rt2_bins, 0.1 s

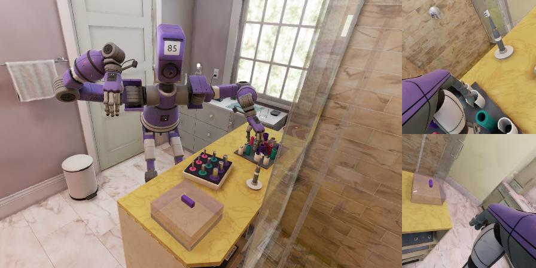R 419 -251 289, 0 0 -100, 99 -14 0, 96, tips 15 -12 123, 21 106 124, 4 106 125, -13 107 122. L 460 403 84, 0 0 -100, -95 -32 0, 36, tips 15 -21 124, 24 -72 126, 6 -72 125, -10 -40 66. Base. Camera 1283 -199 621, -83 31 -47, 30 95 8

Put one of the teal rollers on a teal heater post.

0 128 128 128 128 128 128 0 128 128 128 128 128 128 128 128 128 128 128 128 128 125 128 128 128 136 159 128 128 128 128 128 128 128 128 128 128 128 128 128 128 128
